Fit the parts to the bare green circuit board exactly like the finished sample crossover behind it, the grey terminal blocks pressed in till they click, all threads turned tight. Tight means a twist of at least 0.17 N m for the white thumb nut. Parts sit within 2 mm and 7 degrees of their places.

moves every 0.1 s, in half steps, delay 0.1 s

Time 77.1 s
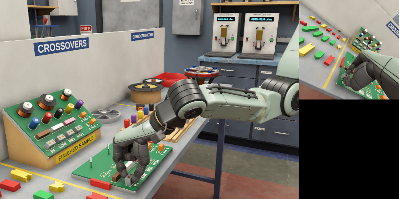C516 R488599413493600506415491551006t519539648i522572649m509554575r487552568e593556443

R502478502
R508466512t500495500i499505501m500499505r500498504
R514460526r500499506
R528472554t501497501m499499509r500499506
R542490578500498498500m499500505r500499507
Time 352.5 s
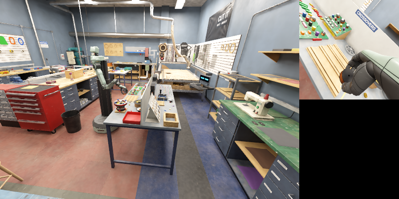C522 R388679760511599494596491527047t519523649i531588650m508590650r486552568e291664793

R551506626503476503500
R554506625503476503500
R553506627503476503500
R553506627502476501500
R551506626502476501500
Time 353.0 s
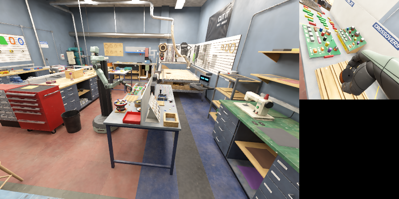C522 R404682799507600497586495550047t519523649i531588650m508590650r486552568e301662803

R551506626503474503500
R554506625503474503500
R554506625503476503500
R553506627504476501500
R554504625502476501500
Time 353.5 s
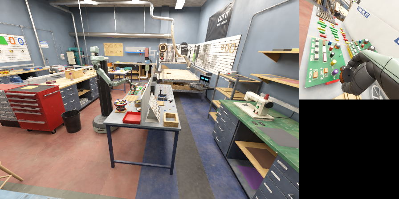C522 R419684834504600500572497569047t519523649i531588650m508590650r486552568e315654813

R550504617502478501500
R545506607502480501500
R538518583502484501500
R530530559502490501500
R520534533
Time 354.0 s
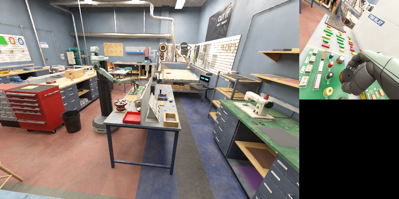C522 R431689862501600501558499581047t519523649i531588650m508590650r486552568e330640825

R512528513
R506514502
R503502499
hold
hold
hold
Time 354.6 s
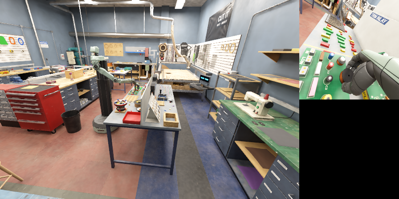C522 R433694866501600501558498582047t519523649i531588650m508590650r486552568e333636828

hold
hold
R498498499
hold
R499498497
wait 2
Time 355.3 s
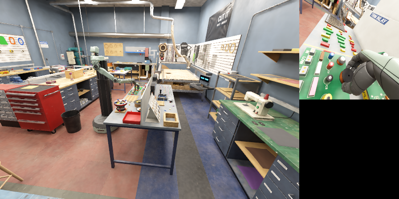C522 R433694865501600501558498582047t519523649i531588650m508590650r486552568e333636827

hold
R497498501
R497500501501500504500
R497502501
R500504500499500502500
R500510500
R499508502
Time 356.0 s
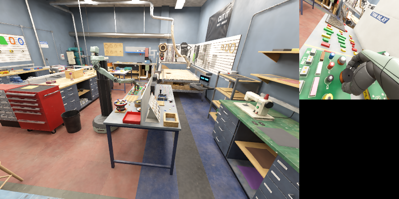C522 R432695865499600502558499582047t519523649i531588650m508590650r486552568e334635827

R497510501
R498510499
R500510500
R500510500
R500508500
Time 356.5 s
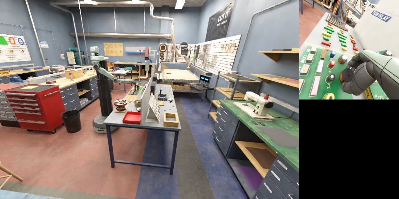C522 R432698866499600501558499582047t519523649i531589650m508590650r486552568e334635828

R500508500
R498510499
R498510499
R498510499
R500510500
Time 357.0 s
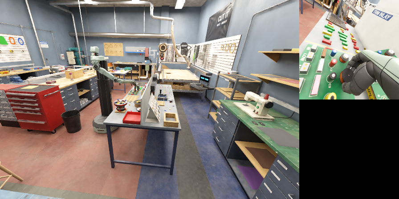C522 R432701866499600501558499582047t519523649i531589650m508590650r486552568e335635828

R500510500
R498508499
R498504499
hold
hold
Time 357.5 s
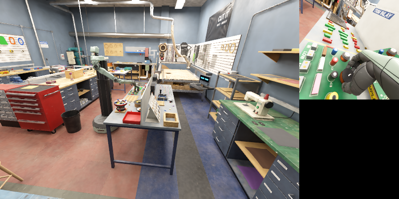C522 R432704866499600501558499582047t519523649i531589650m508590650r486552568e335634828

R500500500t502519496i499491498m500492498
Rt501508499i499496499m500496499
Rt499500500i500501500m500501500
R500498500t500499500
Ri500501500m500501500
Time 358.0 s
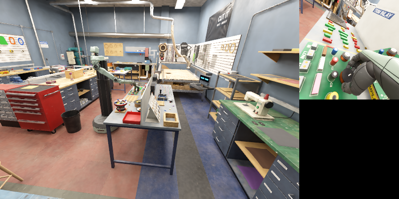C522 R432704866499600501558499582048t519522649i531589650m508590650r486552568e335634828

Rt500499500m500501500
Rt500499500i500502500m500502500
Rt500495500i500506500m500506500r500499502
Ri500506500r500498506
Ri500504500m500503500r500499506
Rr500499507
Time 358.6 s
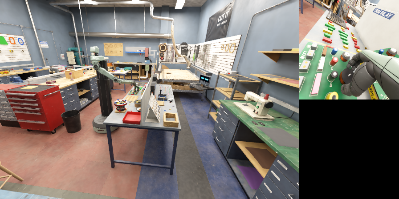C522 R432704866499600501558499582061t519516649i531596650m508597650r487550571e335634828

R499490502m501499500r500499506
R499476502r500498505
R498454499
R497432497t501501500i500499500
R493430485t501505500i500496500m500496500r500500501
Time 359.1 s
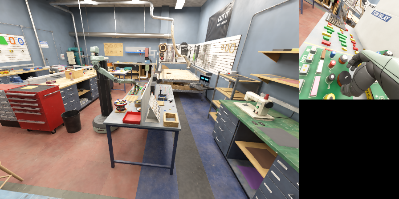C522 R432696866499600501558499582062t519516649i531596650m508596650r487549579e334635828

R487444466499502502500t500508500i500492500m500492500
R479462433501510503500t500510500i500490500m500490500
R471478401501518503500t500511500i500489500m500489500
R463490381501522504500t500502500i500498500m500499500
R462494372501522504500t500498500i500499500m500499500
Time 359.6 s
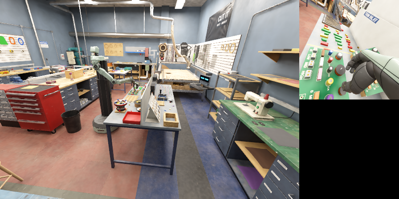C522 R428685852499600502564499577041t520526649i531586650m508586650r486549580e328642821

R461494370499522504500t499500500i500497500m500498500
R462494368499524504500t500504500m500495500
R462494368499524504500t500506500
R462494366501522504500t501506499i499496499m500497499r500500499
R462494366501522504500t500502500i499500500m499500500r500499500
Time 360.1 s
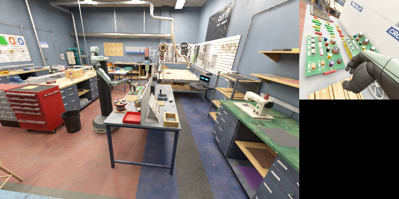C522 R418682817498600502579500562033t519529649i531581650m508581650r486549580e318651807

R460494365499524504500
R460494367499524504500i500501500m500501500
R462494368499524504500
R462492368499524504500r500501500
R462492368499522504500
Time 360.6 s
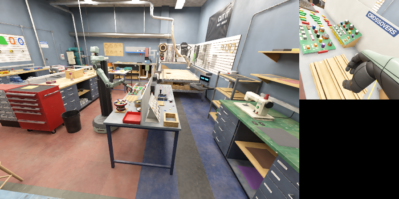C522 R407681780496600504590502543031t520531649i530581650m508581649r487548580e311653793

R462492368499522502500
R461492370499524502500
R457492370499524504500
R453492375499522504500
R465494413499516502500
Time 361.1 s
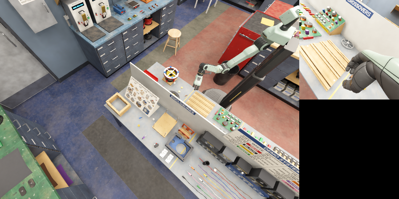C562 R646836472508600501455505411031t520531649i530580650m508581649r486549580e730808518

R482496534
hold
hold
hold
hold
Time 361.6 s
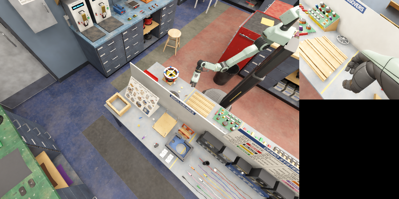C562 R642835479508600501451505413031t519531649i530580650m508581649r487549580e727806522

R501502502
hold
hold
R482494552502510499500
R465490611502522499500
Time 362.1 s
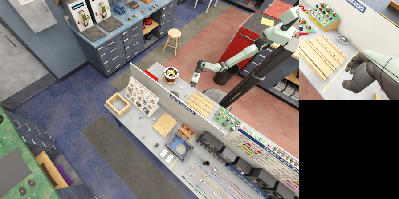C562 R642835479508600501451505413031t519531649i530580650m508581649r487549580e727806522

R470486638499528498500
R485486638499528498500
R500486633501526497500
R514484632501526497500
R527484632501526497500
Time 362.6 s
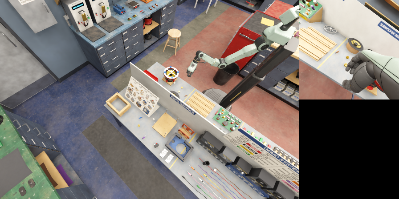C562 R637832517510599499430507429031t519531649i530581650m508581649r486549580e727807537

R535484632501524497500
R541484630501524496500
R544484631501526496500
R543484629501524496500
R543486629501524496500
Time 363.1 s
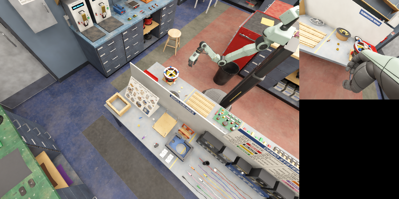C562 R647827553512599496415508448031t520531649i530581650m508581649r486549580e734811552

R543484629501524497500
R543484629501524497500
R543484629501524496500
R542484627501524496500
R541484630501524496500
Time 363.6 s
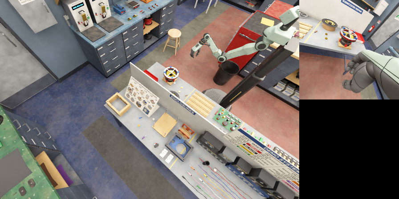C562 R659823589513599492406510469031t519531649i530581650m508581649r486549580e740810567

R541482630501524497500
R542484627501524497500
R541484623503524497500
R537486610503522497500
R530488589501518497500
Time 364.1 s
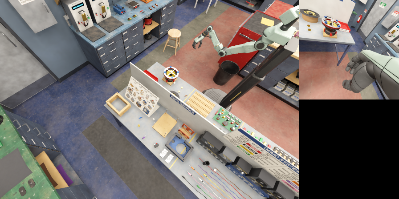C562 R671818623513599489401512491031t519531649i530581650m508581649r486549580e744804584

R518492561502512499500
R510496537502506499500
R505498515
hold
R499500498
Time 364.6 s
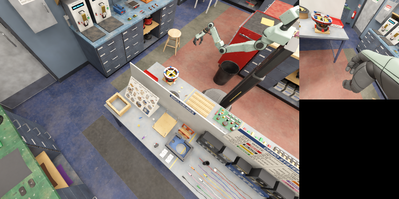C562 R675817636513598488401513499031t519531649i530581650m508581649r486549580e746800592

hold
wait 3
R499498498
R499498496
R499500498
hold
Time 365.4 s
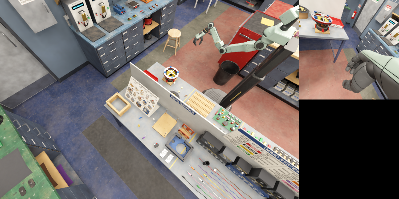C562 R674817635513598489401513499031t519531649i530581650m508581649r486549580e746800591

hold
B501500499
B505500499
B510500498
B515500497
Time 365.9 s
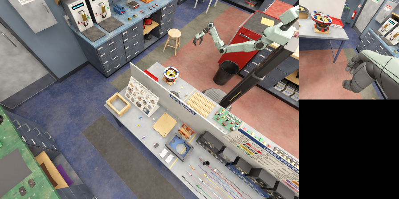C562 R674816636513599489401513499031t520531649i530581650m508581649r486549580e745800592

B520500496
B525500495
B530500494
B535500494
B539500493
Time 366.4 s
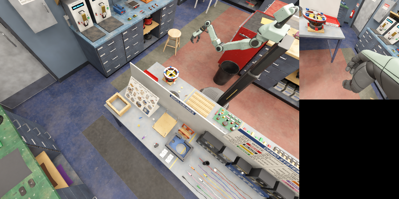C562 R666817647513599489401513501031t520531649i530581650m508581649r486549580e737800601

B543500492
B546500491
B550499491
B553499490
B556499491
